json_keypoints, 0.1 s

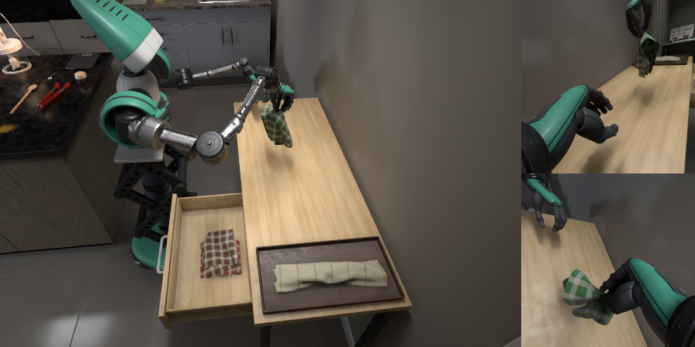R 566 -44 1148, 0 0 -100, 75 66 0, 0, tips 15 33 124, 23 47 124, 2 47 126, -13 47 121, -27 49 109. L 525 250 1007, -2 -57 -82, -74 56 -37, 30, tips 15 -24 124, 21 -69 125, 4 -70 126, -12 -70 122, -27 -72 109. Base. Camera 354 -1139 1863, 9 71 -70, 99 -12 0
{"right": {"points": [566.3, -43.6, 1267.7, 558.8, -50.3, 1147.7, 573.8, -37.0, 1147.7], "thumb": [15.1, 32.7, 123.8], "index": [22.9, 46.6, 124.5], "middle": [2.1, 47.2, 125.7], "ring": [-13.0, 47.0, 121.4], "little": [-27.4, 49.1, 109.2]}, "left": {"points": [527.7, 318.3, 1105.4, 506.3, 263.8, 997.7, 543.4, 235.6, 1016.3], "thumb": [15.0, -24.3, 124.4], "index": [20.8, -69.5, 125.4], "middle": [4.2, -69.6, 125.6], "ring": [-12.4, -70.1, 121.7], "little": [-27.4, -71.8, 109.2]}, "base": [0.0, 0.0, 0.000]}

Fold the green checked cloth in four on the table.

{"right": {"points": [565.7, -41.5, 1274.2, 558.1, -48.1, 1154.2, 573.4, -35.2, 1154.2], "thumb": [17.4, 57.8, 113.9], "index": [18.8, 33.3, 118.6], "middle": [4.5, 39.1, 121.1], "ring": [-13.0, 46.9, 121.3], "little": [-27.1, 49.3, 109.1]}, "left": {"points": [534.3, 317.8, 1104.2, 505.1, 254.1, 1003.6, 545.7, 230.0, 1019.4], "thumb": [15.2, -24.3, 124.4], "index": [20.8, -69.6, 125.4], "middle": [4.2, -69.7, 125.6], "ring": [-12.4, -70.2, 121.7], "little": [-27.4, -72.0, 109.2]}, "base": [-0.2, 0.0, 0.000]}
